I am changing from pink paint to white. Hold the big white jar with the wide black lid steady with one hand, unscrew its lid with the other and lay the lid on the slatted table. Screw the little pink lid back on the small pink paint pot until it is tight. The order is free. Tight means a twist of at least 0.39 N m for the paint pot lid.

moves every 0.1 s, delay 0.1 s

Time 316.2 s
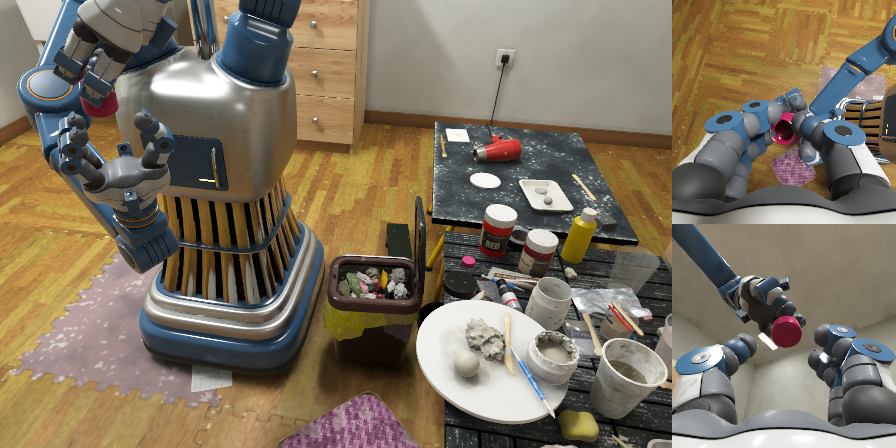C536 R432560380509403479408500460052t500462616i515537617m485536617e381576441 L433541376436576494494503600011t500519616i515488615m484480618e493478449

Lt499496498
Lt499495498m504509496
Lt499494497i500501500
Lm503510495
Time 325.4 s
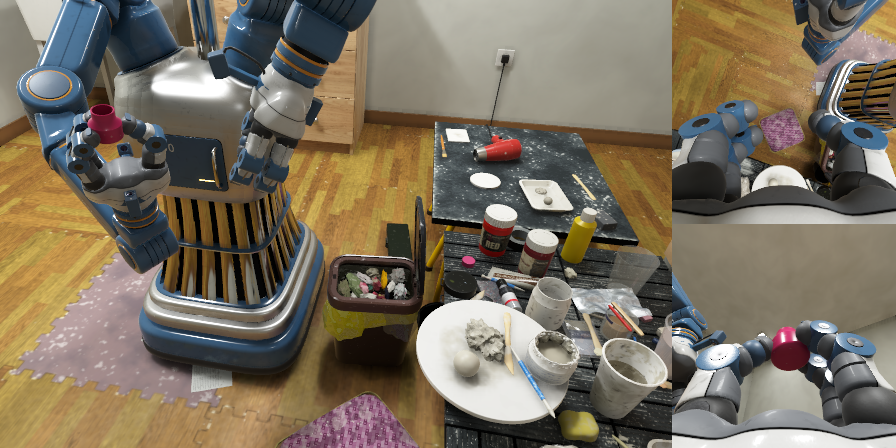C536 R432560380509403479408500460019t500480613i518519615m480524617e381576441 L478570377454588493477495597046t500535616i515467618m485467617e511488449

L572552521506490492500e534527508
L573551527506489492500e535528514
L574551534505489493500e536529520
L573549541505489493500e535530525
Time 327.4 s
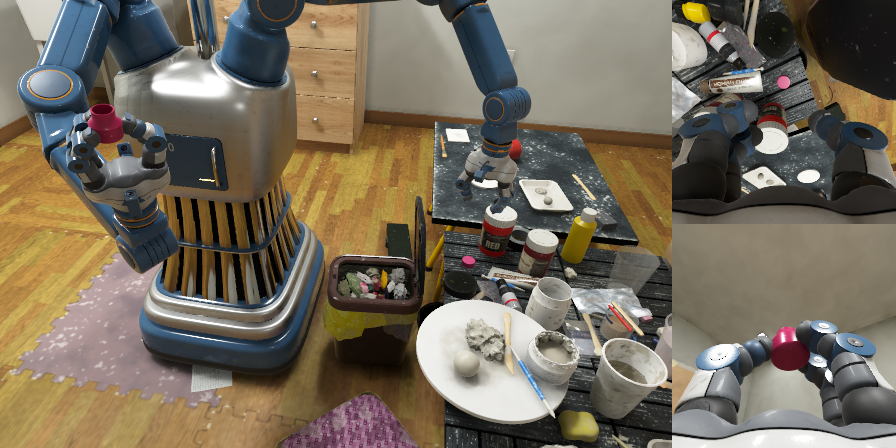C536 R432560380509403479408500460019t500480613i518519615m480524617e381576441 L587642471499600500415499553046t500535616i515467618m485467617e552534515

hold
hold
hold
L500506500
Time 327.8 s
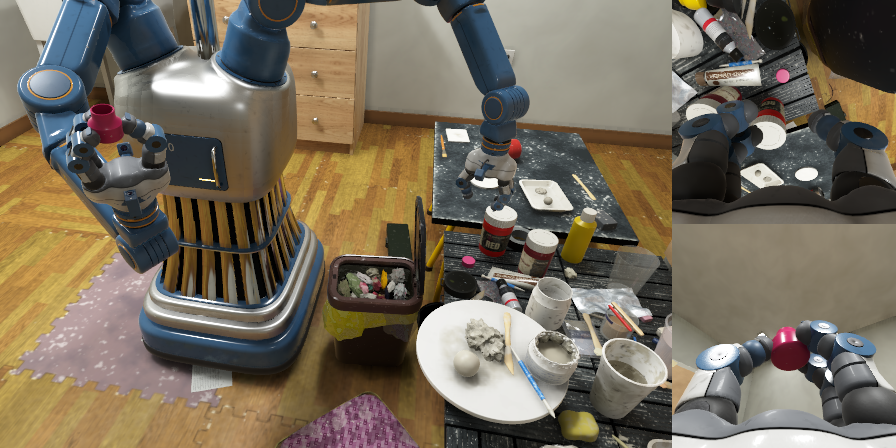C536 R432560380509403479408500460019t500480613i518519615m480524617e381576441 L588642474500600500415500552046t500535616i515467618m485467617e552534516

L500515500
L500528500
L500538500
L499545500e499538493
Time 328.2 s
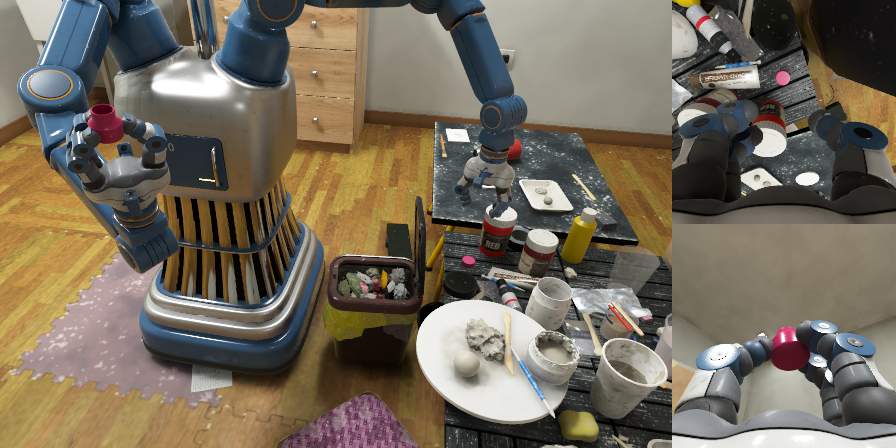C536 R432560380509403479408500460019t500480613i518519615m480524617e381576441 L588649473500600500415500552046t500535616i515467618m485467617e552539514

L500547500e497542492
L500542500e496539490
L500534500e495532491
L499523500
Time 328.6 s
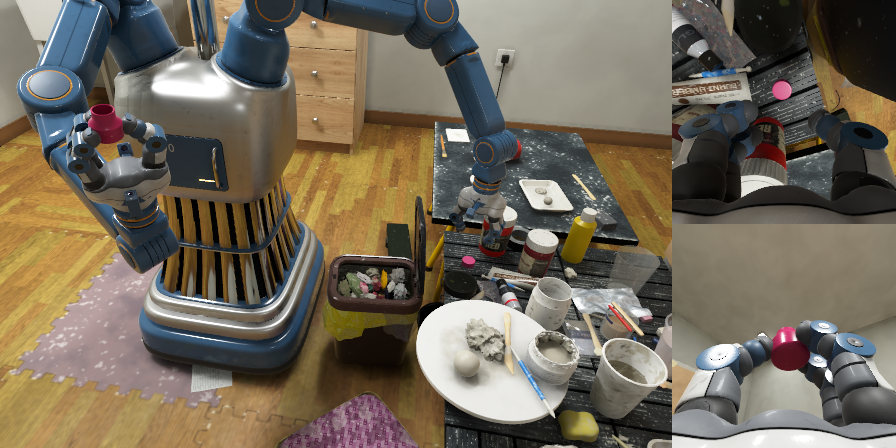C536 R432560380509403479408500460019t500480613i518519615m480524617e381576441 L588668474499600500415499552046t500535616i515467618m485467617e551557511

L500514501
L501506500
hold
hold
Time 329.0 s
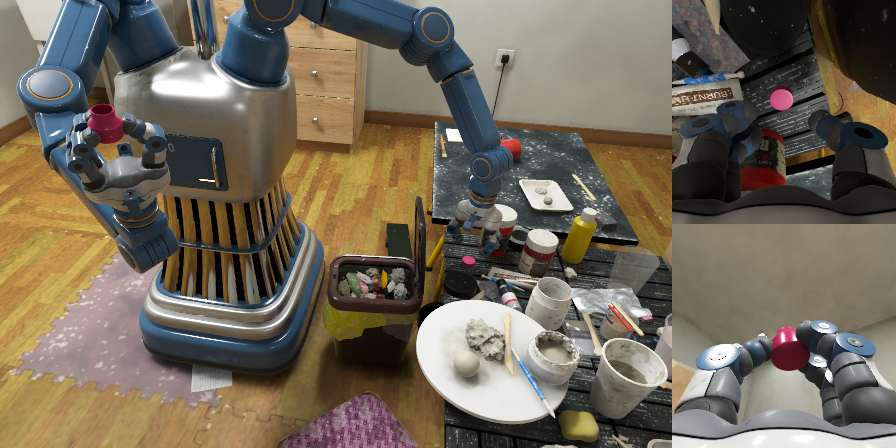C536 R432560380509403479408500460019t500480613i518519615m480524617e381576441 L588676474500600500415500552046t500535616i515467618m485467617e550564508

hold
L500505500t500498499i500502499m500501499
L499511500t500495499i500504499m500503499
L499519499t500498500i500502500m500501500
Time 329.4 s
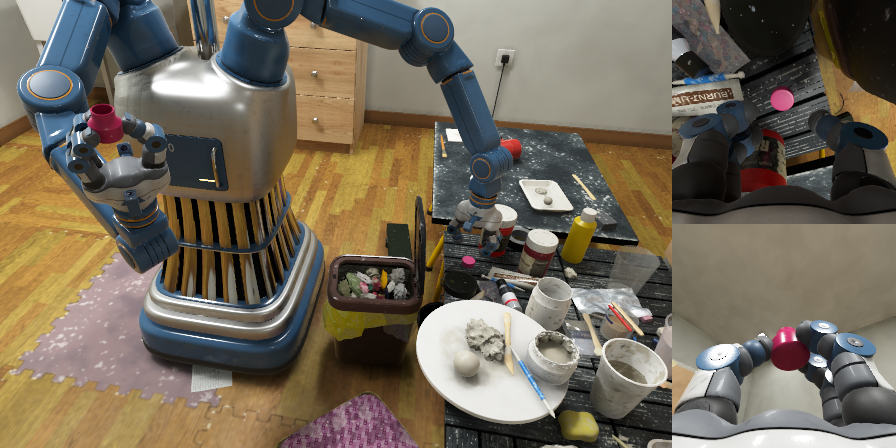C536 R432560380509403479408500460019t500480613i518519615m480524617e381576441 L588676474500600500415500552045t500535616i515467618m485467617e550565508

L500524499t500496499i500504499m500503500
L500523499500500499500t500500501i500500501m500501500
L500519500t500501500i500499500
L500512500i500499500
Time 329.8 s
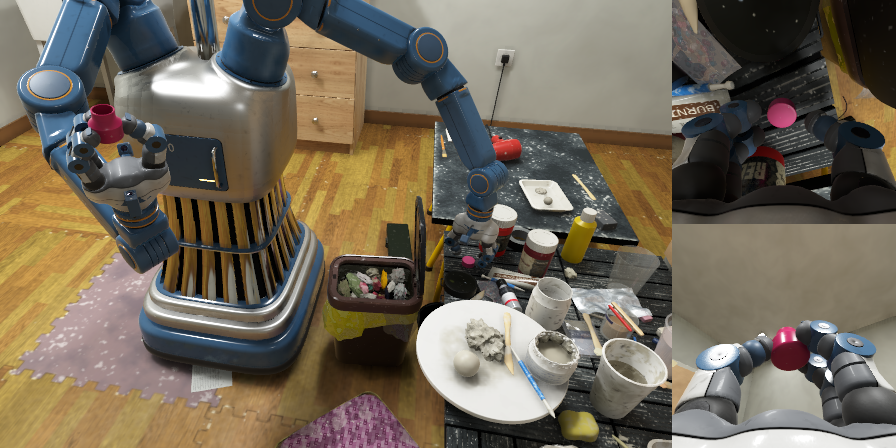C536 R432560380509403479408500460019t500480613i518519615m480524617e381576441 L588686473500600500415500552039t500531615i515470617m485469617e547574504

L500507500t500501500
hold
hold
Lt500496500i500505500m500504500
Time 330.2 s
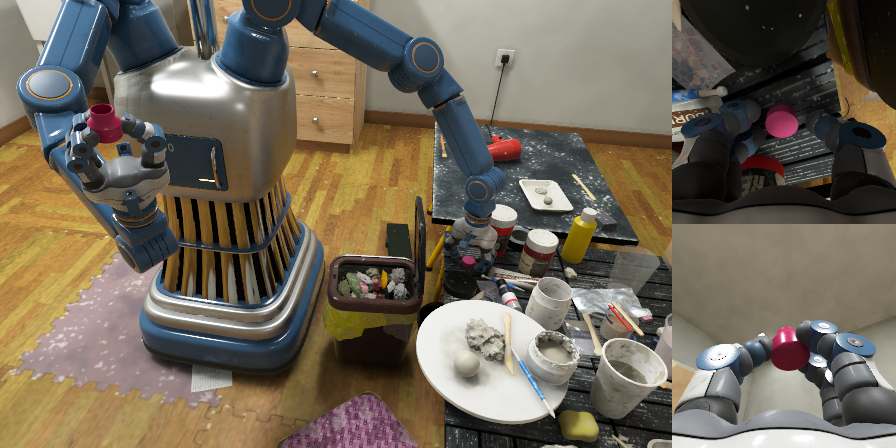C536 R432560380509403479408500460019t500480613i518519615m480524617e381576441 L588689473500600500415500552041t500533615i515469617m485469617e545577502

hold
hold
Lt500496500i500505500m500504500
Lt500496500i500505500m500504500
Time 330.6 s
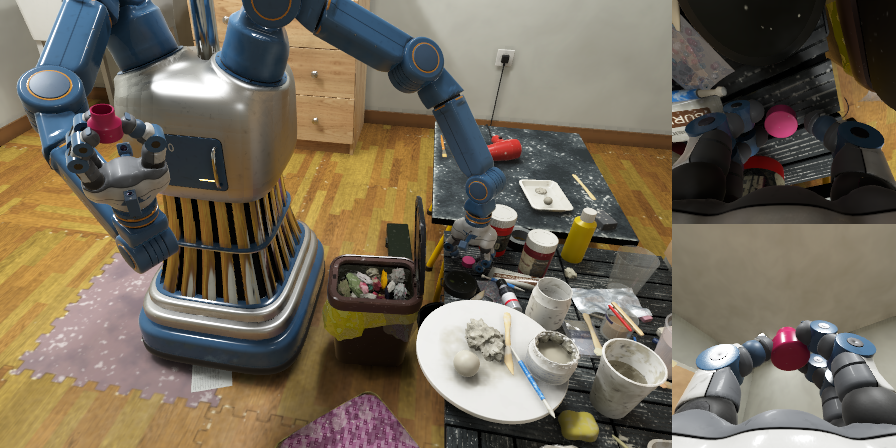C536 R432560380509403479408500460019t500480613i518519615m480524617e381576441 L588689473500600501415500552036t500531616i515473617m485472617e545577502

Lt500496500i500505500m500504500
Lt500496500i500505500m500504500
Lt500496500i500505500m500504500
Lt500496500i500505500m500504500
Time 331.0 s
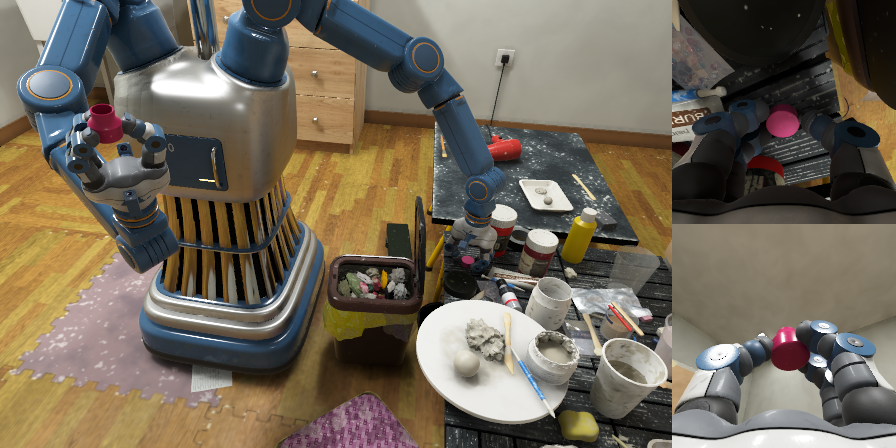C536 R432560380509403479408500460019t500480613i518519615m480524617e381576441 L588689473500600501415500552028t500528616i515478617m485476617e545577502

Lt500501500i500505500m500504500
Lt500497499i500503499m500502499
Lt500488495i500509495m500508496
Lt500480489i500514491m500514492
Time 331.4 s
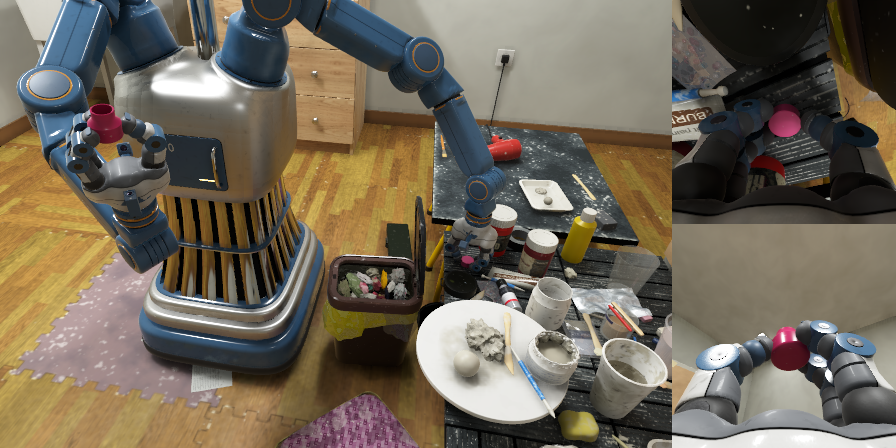C536 R432560380509403479408500460019t500480613i518519615m480524617e381576441 L588689473500600500415500552025t500528616i515481618m485479617e545577502

Lt500479488i500516490m500515491
L500500500i499516490m501516491
L500497500i497515491
L500490500t500483490m504516491
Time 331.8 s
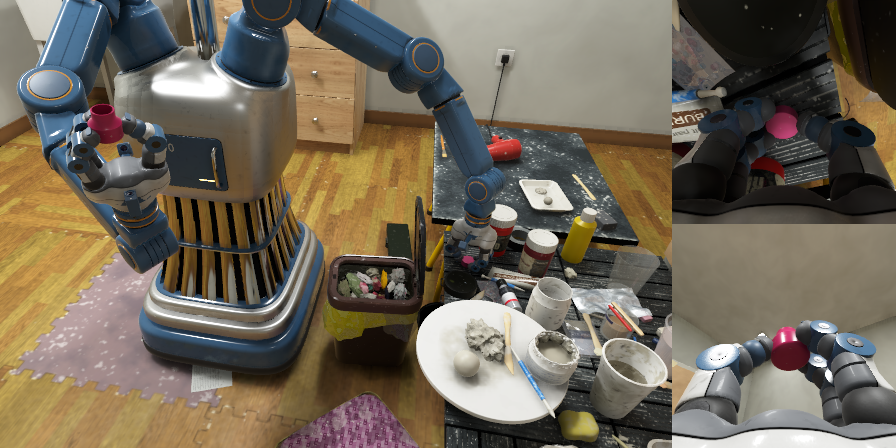C536 R432560380509403479408500460019t500480613i518519615m480524617e381576441 L588689473500600500415500552018t500523614i518484616m482480616e545577502

L501482500i496514492m505516491
L500479500e507480512
L500479500
L500482500i495514491m506516490
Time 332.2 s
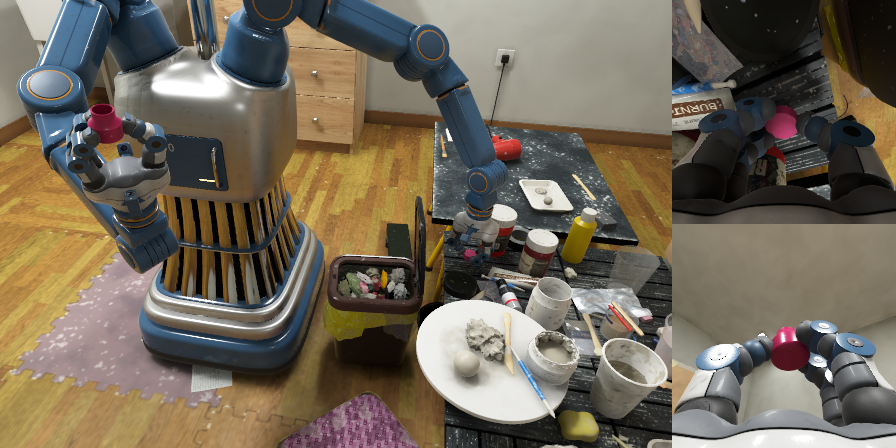C536 R432560380509403479408500460019t500480613i518519615m480524617e381576441 L588683473501600500415501552018t500523614i517484616m482480616e548570506

L500488501
L500494500
L500498500i494514491m507516490
hold
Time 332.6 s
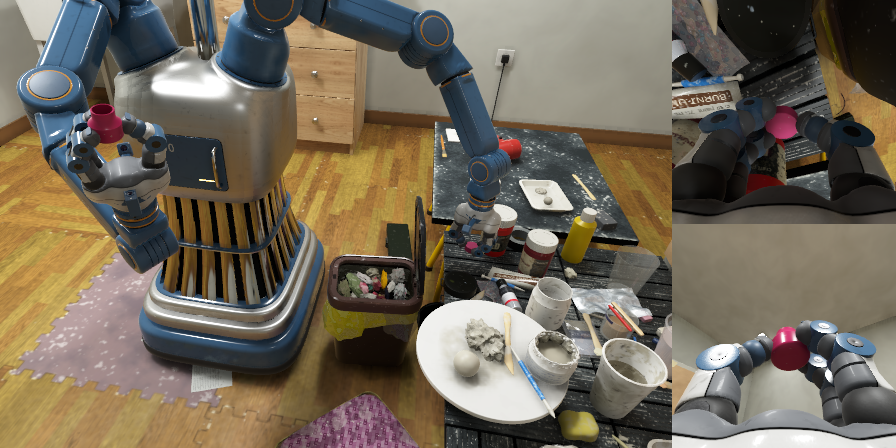C536 R432560380509403479408500460019t500480613i518519615m480524617e381576441 L588677473501600500415500552018t500523614i517484616m482480616e550565508

hold
L500492499i493514491m507516490
L500482497499500500500
L502468495
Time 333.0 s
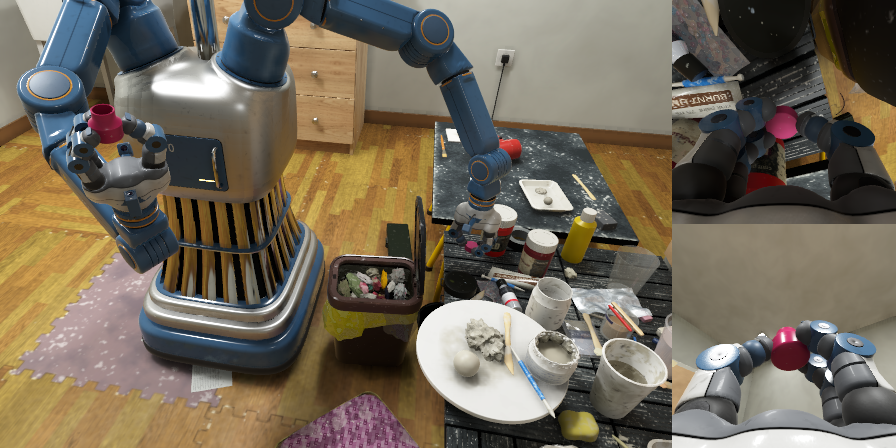C536 R432560380509403479408500460019t500480613i518519615m480524617e381576441 L588676473500600500415500552018t500523614i517484616m482480616e550564508

L502457492i492514491m508517490e506464507
L501450490499500499500e505457507
L499449489e503456505
L496451483i491514491m509517490e501460500
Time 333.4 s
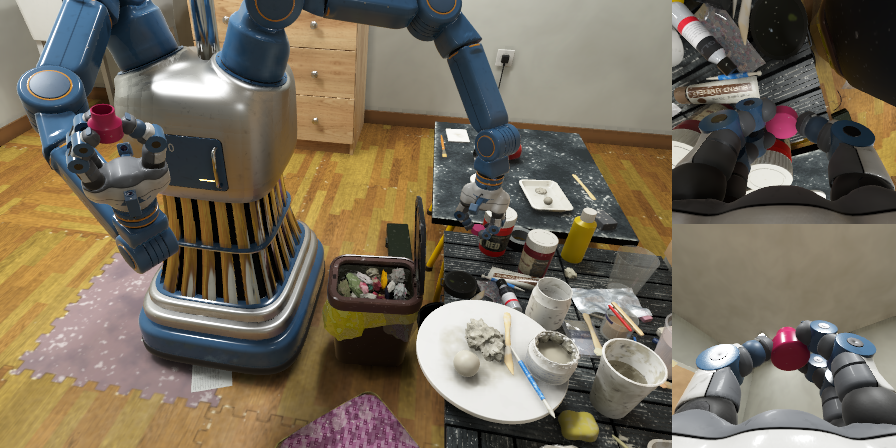C536 R432560380509403479408500460019t500480613i518519615m480524617e381576441 L588659470502600499415502552018t500523614i517484616m482480616e553548511

L492455478500500500500e500465495
L488458471e499467489
L483461466499500500500t500484491m510517489e498469485
L479463460e498472480
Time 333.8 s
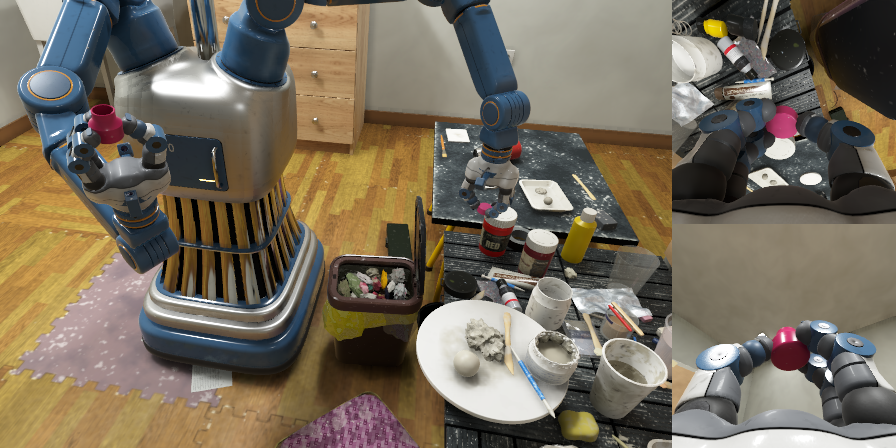C536 R432561380509403479408500460019t500480613i518519615m480524617e381576441 L585638460502600499415503552018t500523614i517484616m483480616e553531509

L475467456e497476476
L474469453e496479473
L473469453i490514491m511517489e496484472
L473469452e495486472
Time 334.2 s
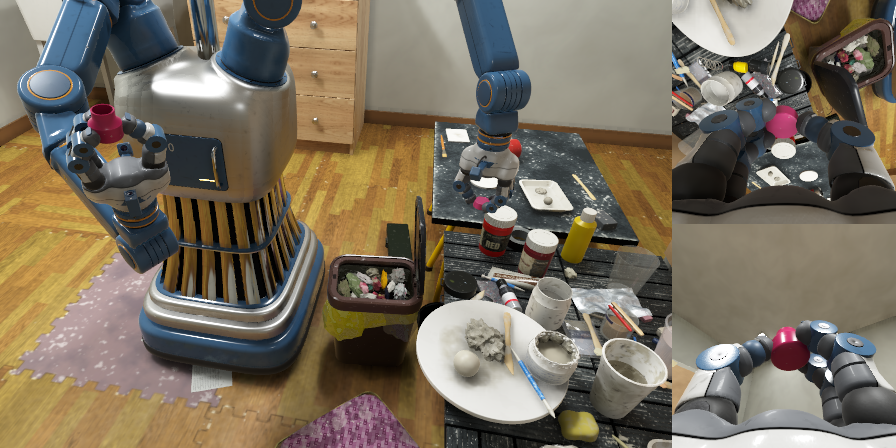C536 R432560380509403479408500460019t500480613i518519615m480524617e381576441 L574623441503600498415504552018t500523614i517484616m483480616e551520499

L473469452e493486470
L474469452e492488470
L474468452e492492470
L473469453e491494469
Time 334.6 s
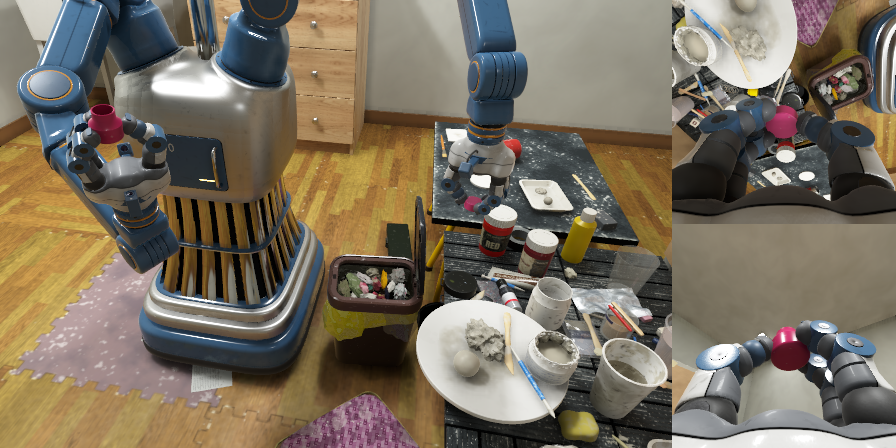C536 R432560380509403479408500460019t500480613i518519615m480524617e381576441 L562609420503600498415504552019t500523614i517484616m483480616e548514486

L472469454i489514491m512517489e490494469
L470469457e488493470
L468470461e487494471
L465471465501500501500e486495473
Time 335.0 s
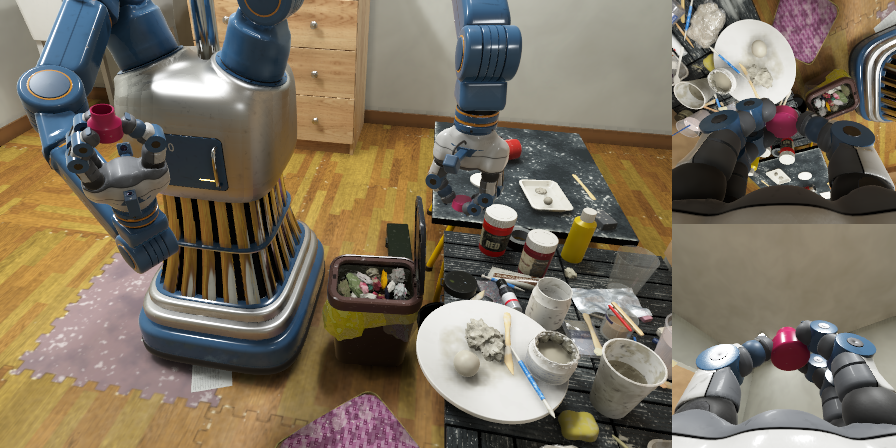C536 R432560380509403479408500460019t500480613i518519615m480524617e381575441 L549595400503600498415503552019t500523614i517483616m484480616e543510472

L462470468i488514490m512518488e485494474
L460471472501500501500e485493476
L458472476e484492478
L455473480501500502500e483492480
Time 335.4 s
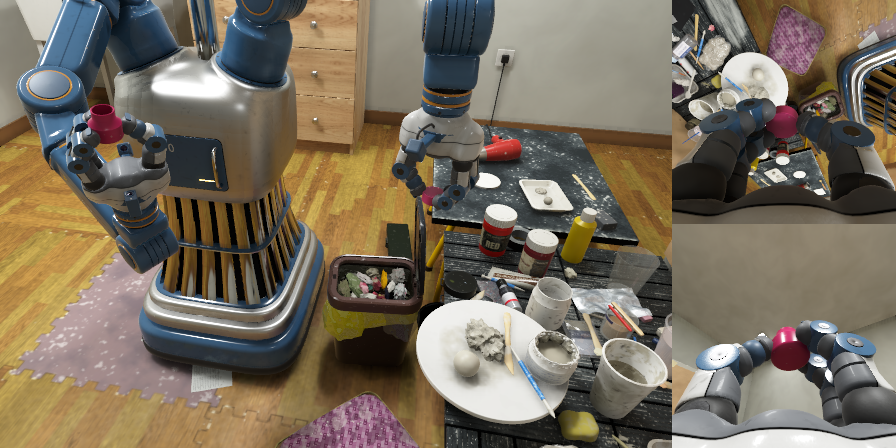C536 R432560380509403479408500460019t500480613i518519615m480524617e381576441 L532583386501600499415501552019t500523614i516483616m484480616e537508461

L452473483e483492481
L450473487501501502500e482491483
L448474491501501503500e482491484
L445474495502500503500i487514490m513518488e481491485
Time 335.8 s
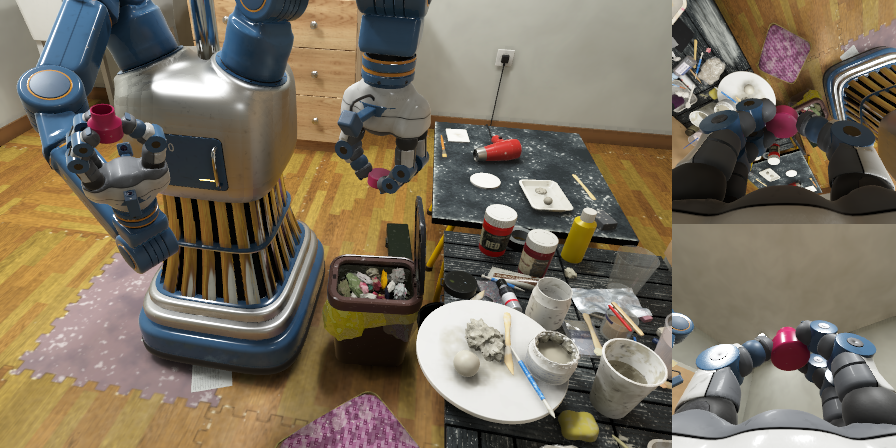C536 R432560380509403479408500460019t500480613i518519615m480524617e381576441 L511571378499600501415499553019t500523614i516483616m484480616e529504453

L443474497502500503500e480490485
L443475499502500503500e479492484
L443475499502500503500e477493484
L442475499502500503500e475495482
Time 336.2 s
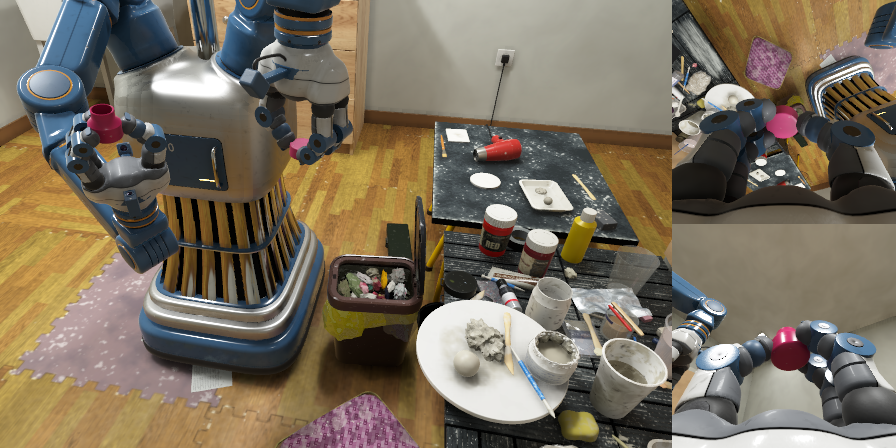C536 R432560380509403479408500460019t500480613i518519615m480524617e381575441 L486559377495600504415494553019t500523614i516483616m484480616e520500446

L442475499502500503500e473497481
L442475499502500503500e470498481
L442475499502500503500i486514490m514518487e467498481
L442475499501500503500e465499481
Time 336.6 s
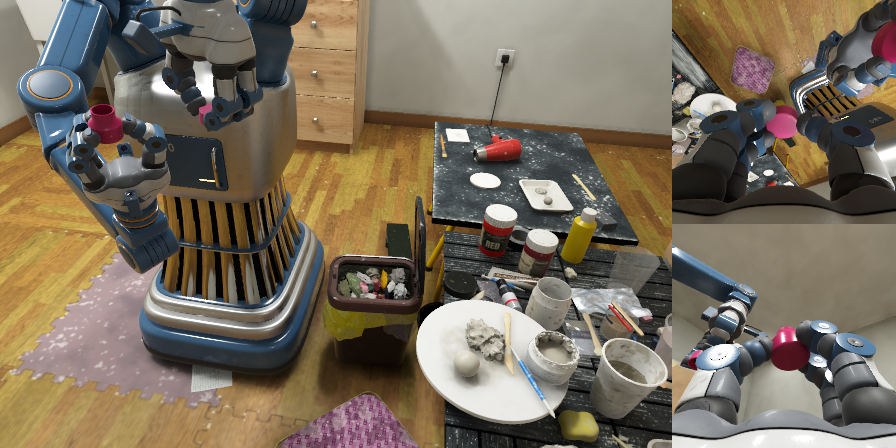C536 R432560380509403479408500460019t500480613i518519615m480524617e381576441 L461548377491599507415488552019t500523614i516483616m484480616e508498438

L445477499501500503500e464500483
L456488500501500502500e469502486
L469499501501500501500e480504491
L484507502
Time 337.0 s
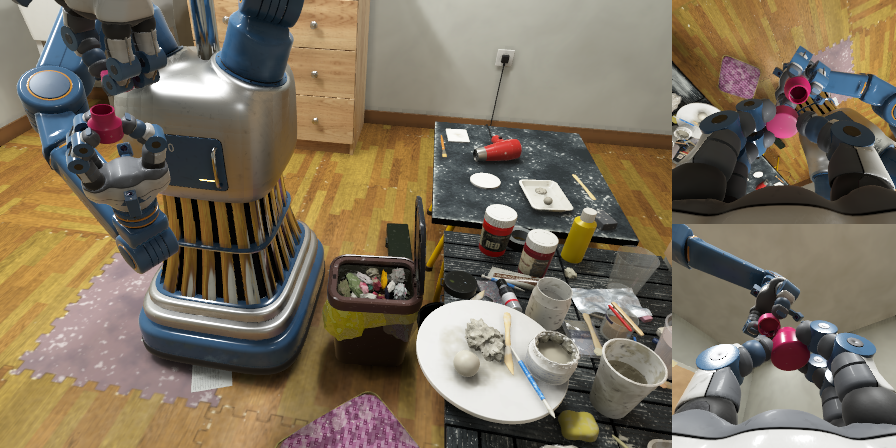C536 R432560380509403479408500460019t500480613i518519615m480524617e381576441 L437540377487599509416484552019t500523614i516483616m484480616e492498431

L494510501
L499507501
L500502501
Li485514490m515518487
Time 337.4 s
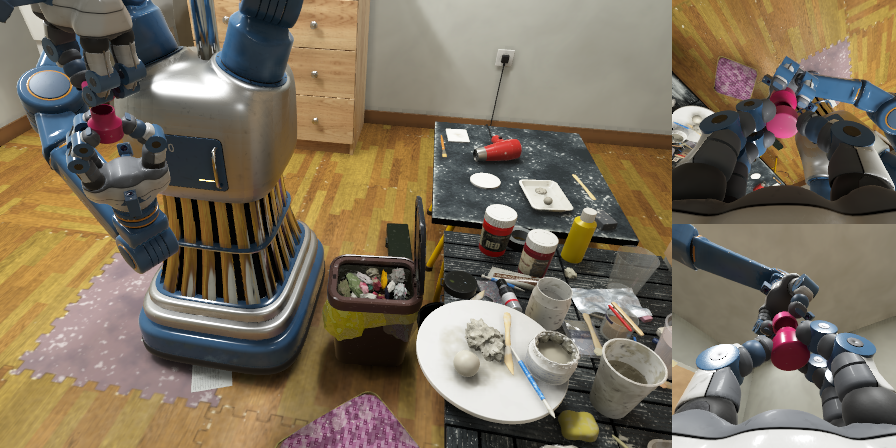C536 R432560380509403479408500460019t500480613i518519615m480524617e381576441 L433543377487599510416484552019t500523614i516483616m484480616e490499430

hold
L500500500
L500502500501500500500
L500505499502500500500
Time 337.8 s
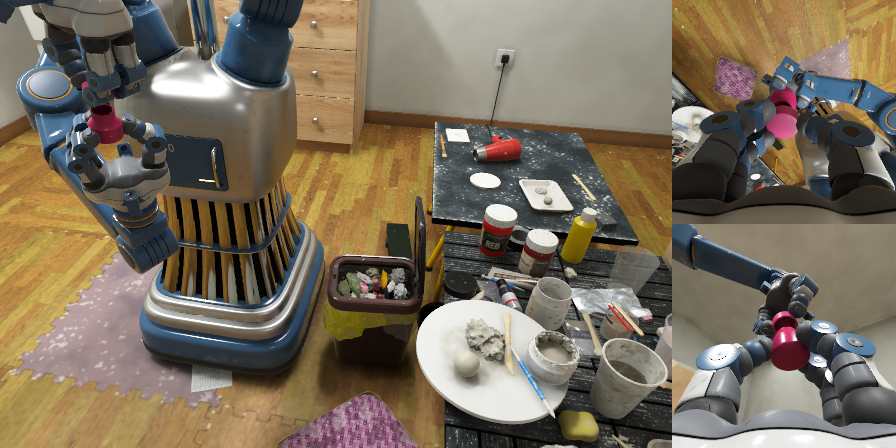C536 R432560380509403479408500460019t500480613i518519615m480524617e381576441 L433543377487599509416484552019t500523614i516483617m484480616e491499430

L499508499502500500500
L499509499502500500500
L499508500
L499506501i485514489m516518486
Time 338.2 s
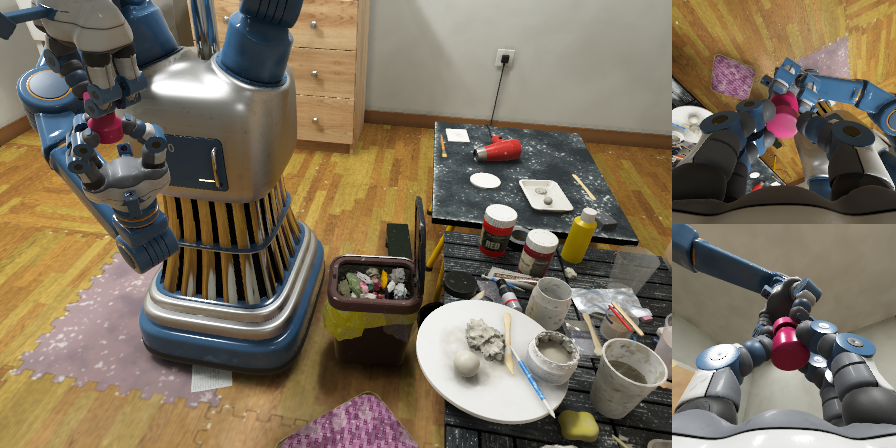C536 R432560380509403479408500460019t500480613i518519615m480524617e381576441 L433546377487598513416482551019t500523614i516483617m484480616e490501428

L500504501
L500503501
L500502501
L500501501
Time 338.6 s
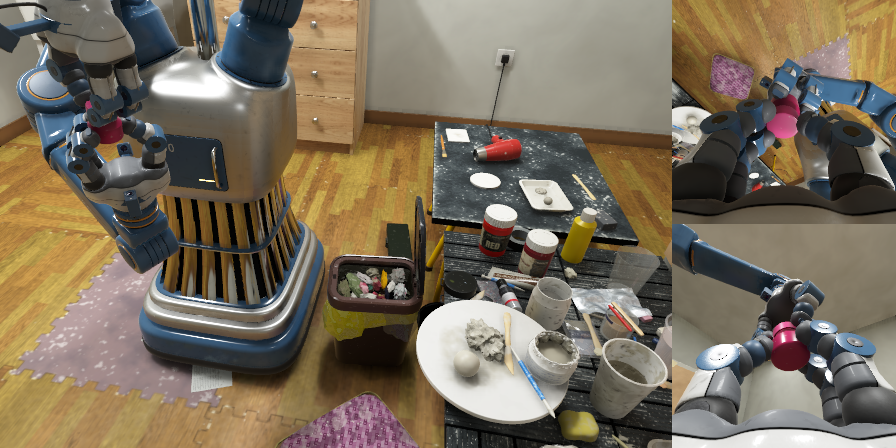C536 R432560380509403479408500460019t500480613i518519615m480524617e381576441 L432549377487598513416482551019t500523614i516483616m484480616e490502428

hold
hold
L499500501497521503500
L500500502493541506500e507509497
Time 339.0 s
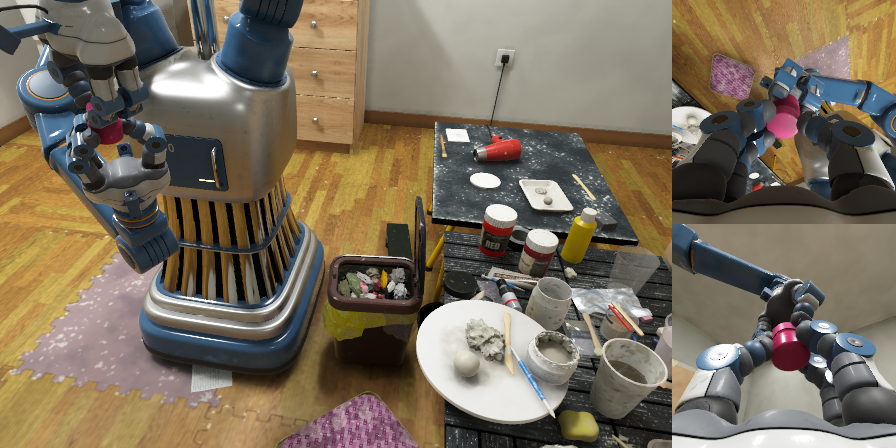C536 R432560380509403479408500460019t500480613i519519615m480524617e381576441 L432549377487598513416482551019t500523615i516483616m484480616e490502428

L500500502492548507500
L501501502492548507500
L500501502492548508500i484514489m517518486e509511498
L501500502492549508500
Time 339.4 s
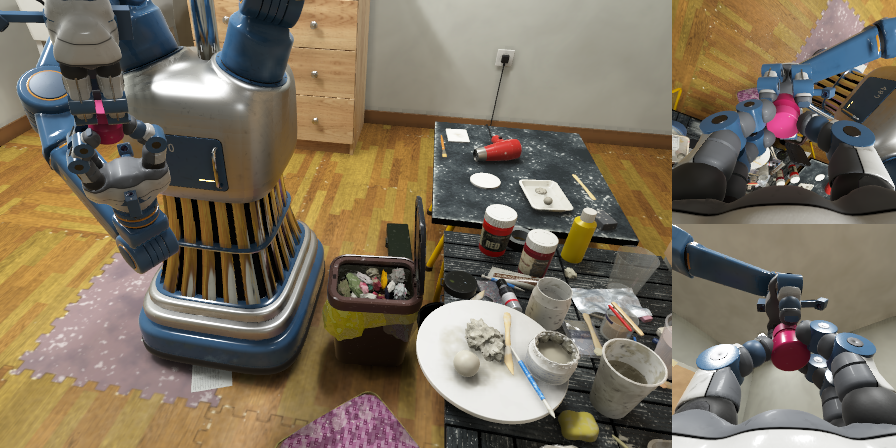C536 R432561380509403479408500460019t500480613i519519615m480524617e381576441 L432549377485598511468485594019t500523615i515483616m484480616e493505427

L501501501491549507500e507512497
L501500501491548507500
L502501501492548507500
Rm506482491 L502501501492548507500e503515495
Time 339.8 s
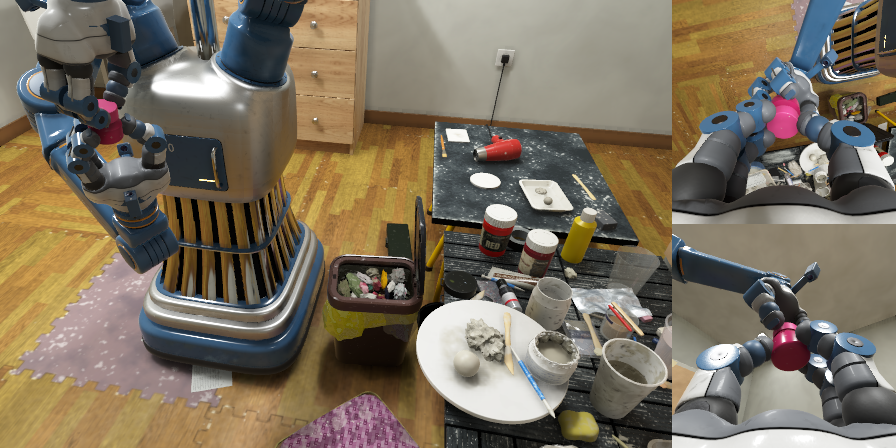C536 R432560380509403479408500460019t500480613i519519615m480524617e381576441 L433549378482598510541498591019t500524615i515483616m484480616e496510426

L501501500491548507500
L502501500491549507500
L502501500491549507500e500512496
L501501499492548507500
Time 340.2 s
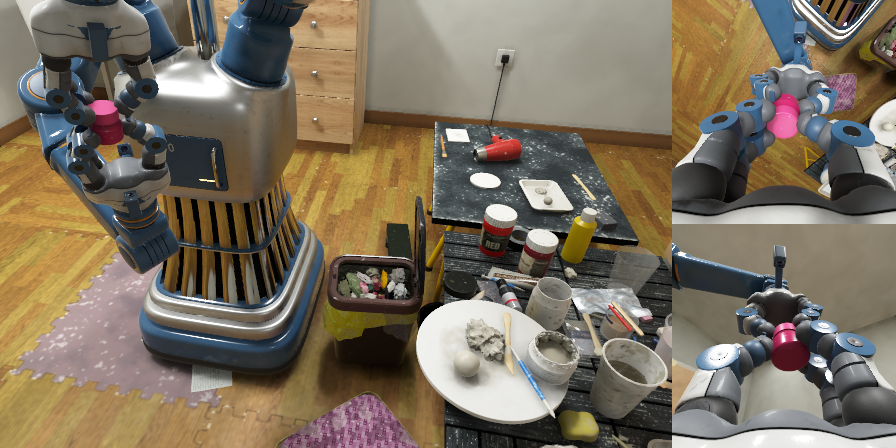C536 R432561380509403479408500460019t500480613i519519615m480524617e381576441 L433549378479597512591515539019t500523615i515483616m484480616e497515425

L501501499492548507500e497504498
L501501499491548507500
L501500499491548507500e496497500
L500501499491548507500
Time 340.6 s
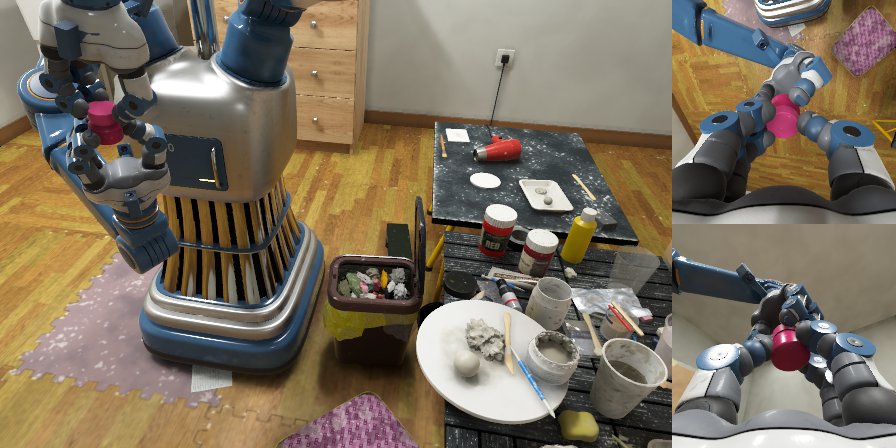C536 R432560380509403479408500460019t500480613i519519615m480524617e381576441 L434550377478596516591526467019t500523615i515483616m484480616e496518423

L500501499491548507500e495495500
L500501499491549507500
L499500499490549507500e494495499
L499500499491545507500
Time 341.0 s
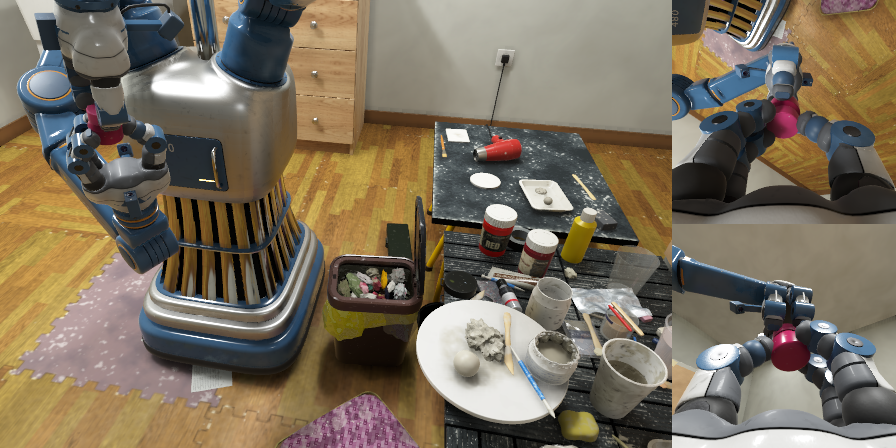C536 R432561380509403479408500460019t500480613i519519615m480524617e381576441 L434550377480596519541525412019t500523615i515483616m484480616e494517423

L500500499495528504500e497496501
hold
L499500500499501500500
Ri495487493m507482491
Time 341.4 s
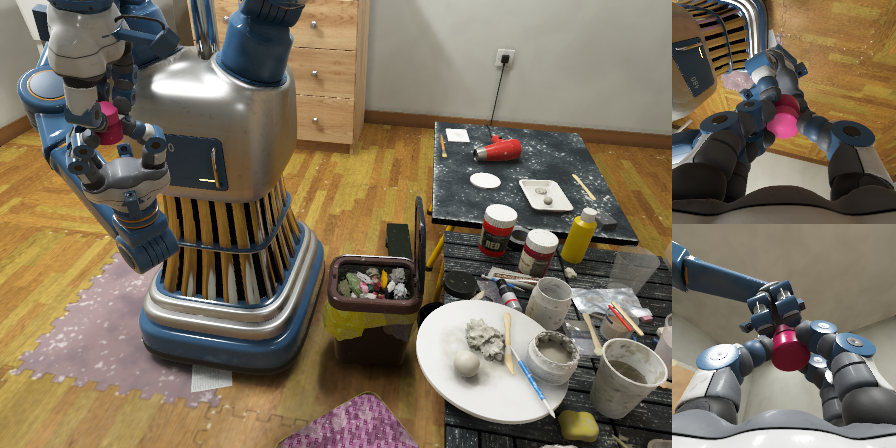C536 R432561380509403479408500460019t500480613i519519615m480524617e381576441 L434550377482596520498520402019t500523615i515483616m484480616e492515423

L500500500
Lt500487493i487511492m510517489
Lt500495498i497504498m505505497
Lt500501500i500499500m500499500
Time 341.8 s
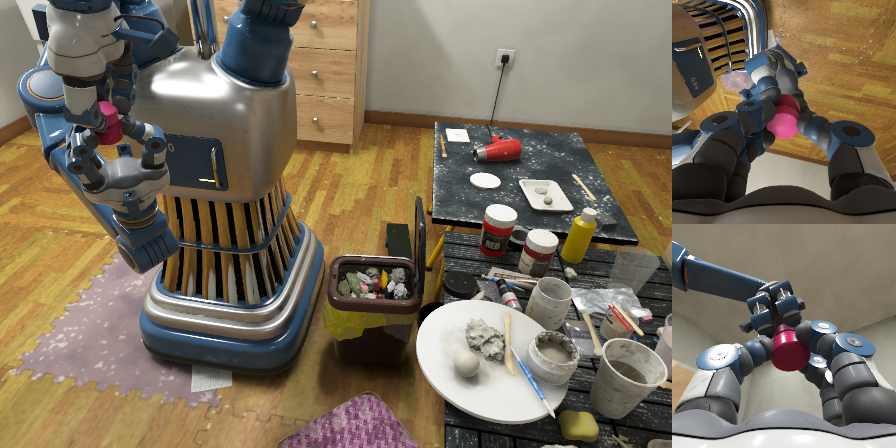C536 R432561380509403479408500460019t500480613i518519615m480524617e381576441 L433550377482597519498519402019t500524615i515483616m484480616e492515423

Lt500501500i500499500
Lt500502500i499498500m501499500
Lt500502500i499498500m502498500
Lt500506500i498493500m502494500
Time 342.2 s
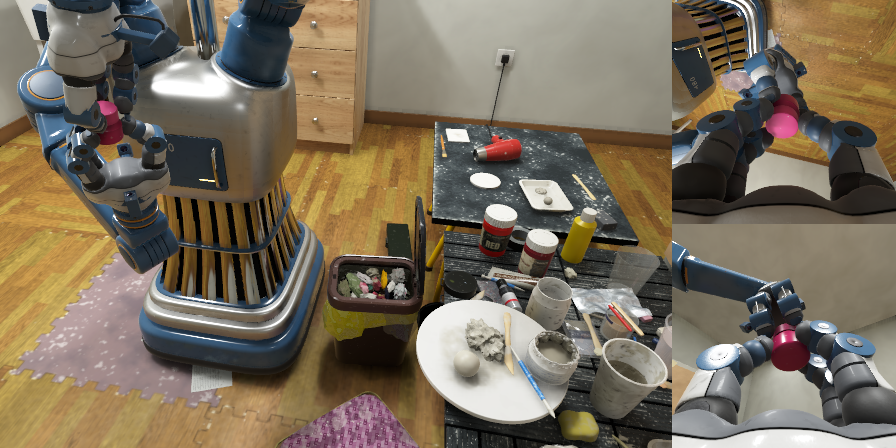C536 R432561380509403479408500460019t500480613i518519615m480524617e381576441 L433550377482597519499519402023t500525615i517481617m482478617e492515423

Lt500507500i498487500m503491500
Lt500505501i498486500m503491500
Li499491501m501495501
L500500501500499500500i500497501m500498501
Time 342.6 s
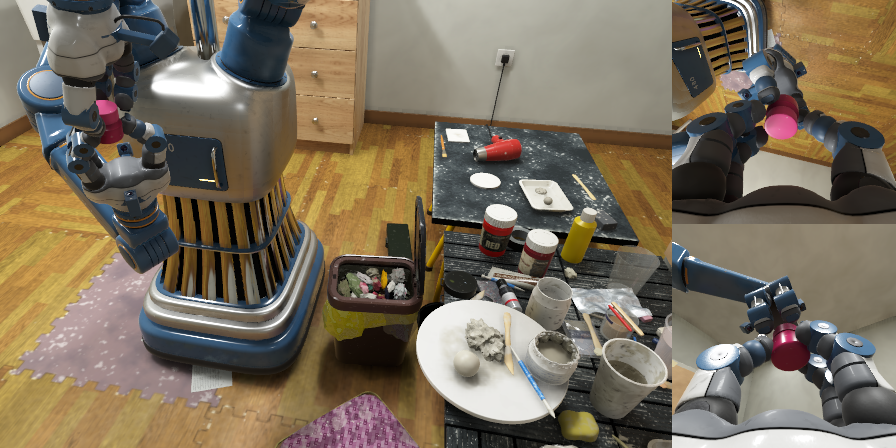C536 R432560380509403479408500460019t500480613i518519615m480524617e381576441 L433550377482597519499519402037t500531615i515472617m485471617e493515423

L500500501501494499500
L500499501503487498500
L500499501505476496500i500501500
L500500501507465494500
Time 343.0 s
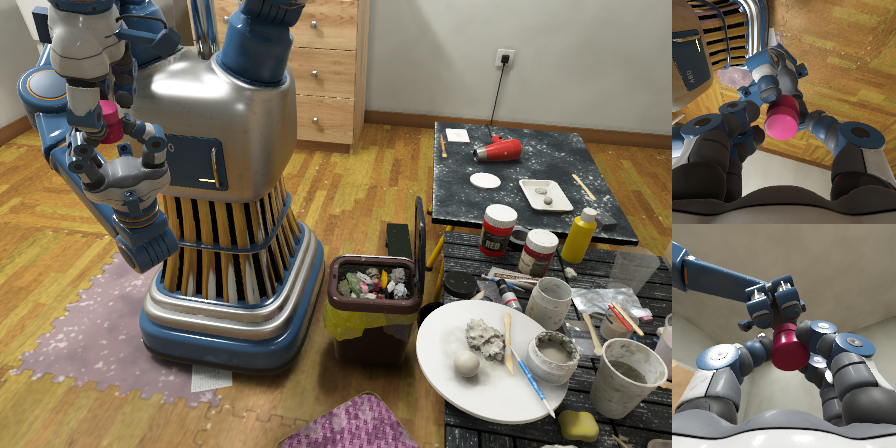C536 R432560380509403479408500460019t500480613i518519615m480524617e381576441 L433550377482596519509521403041t500532616i515468618m485469617e493515423

L500499501508458493500e502494503
L500499501508455493500
L500500501509454493500
L500500501510456493500
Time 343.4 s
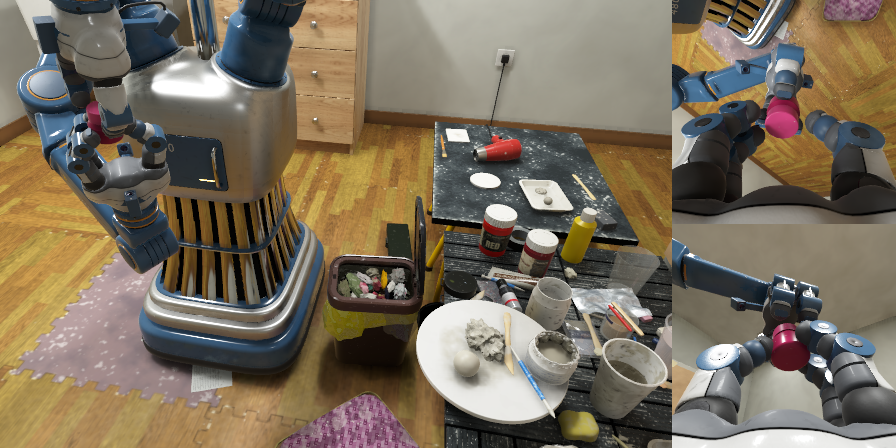C536 R432560380509403479408500460019t500480613i518519615m480524617e381576441 L433550377480596518564527428040t500532616i515469618m485469617e494512425

L500500501509461493500e500494503
L500499500507467494500
L500500501505477496500
L500499501503486498500
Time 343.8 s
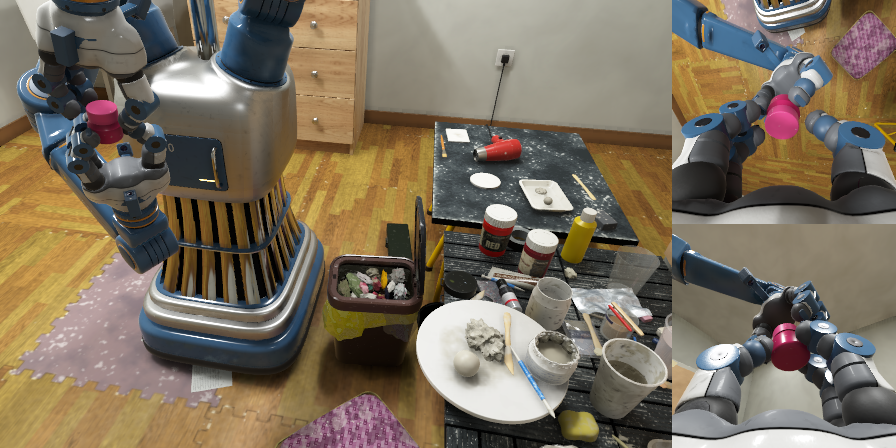C536 R432560380509403479408500460019t500480613i518519615m480524617e381576441 L433550377479596518595525481040t500532616i515469618m485469617e494508426

L500499500501493499500
L500500500
hold
hold
